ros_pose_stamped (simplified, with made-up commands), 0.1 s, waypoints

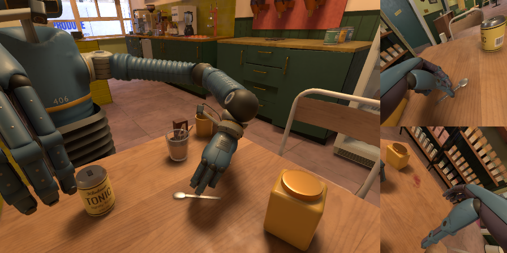R 810 -207 1089, 0 0 -100, 100 0 0, 116, tips 15 -27 139, 23 111 142, 6 111 142, -11 111 137. L 836 56 855, -26 -28 -92, -41 90 -16, 8, tips 13 -22 144, 22 -43 138, 6 -47 140, -9 -35 60. Camera 1069 -223 1225, -58 66 -48, 76 65 -4
right_pose: {position: {x: 0.8102, y: -0.2066, z: 1.0890}, orientation: {x: 0.707, y: 0.707, z: -0.002, w: 0.001}}
right_gripper: {position: 0.1162}
right_thumb: {thumb_x: 0.0150, thumb_y: -0.0270, thumb_z: 0.1387}
right_index: {index_x: 0.0230, index_y: 0.1107, index_z: 0.1422}
right_middle: {middle_x: 0.0061, middle_y: 0.1110, middle_z: 0.1421}
right_ring: {ring_x: -0.0106, ring_y: 0.1115, ring_z: 0.1375}
left_pose: {position: {x: 0.8364, y: 0.0562, z: 0.8546}, orientation: {x: 0.197, y: -0.960, z: 0.114, w: 0.161}}
left_gripper: {position: 0.0077}
left_thumb: {thumb_x: 0.0126, thumb_y: -0.0223, thumb_z: 0.1442}
left_index: {index_x: 0.0216, index_y: -0.0432, index_z: 0.1384}
left_middle: {middle_x: 0.0059, middle_y: -0.0469, middle_z: 0.1401}
left_ring: {ring_x: -0.0090, ring_y: -0.0346, ring_z: 0.0604}

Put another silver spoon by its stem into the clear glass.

right_pose: {position: {x: 0.8097, y: -0.2074, z: 1.0883}, orientation: {x: 0.707, y: 0.707, z: -0.001, w: 0.001}}
left_pose: {position: {x: 0.8379, y: 0.0477, z: 0.8438}, orientation: {x: 0.176, y: -0.983, z: 0.013, w: 0.040}}
left_gripper: {position: 0.0081}
left_thumb: {thumb_x: 0.0122, thumb_y: -0.0217, thumb_z: 0.1441}
left_index: {index_x: 0.0215, index_y: -0.0410, index_z: 0.1363}
left_middle: {middle_x: 0.0059, middle_y: -0.0472, middle_z: 0.1409}
left_ring: {ring_x: -0.0090, ring_y: -0.0343, ring_z: 0.0607}
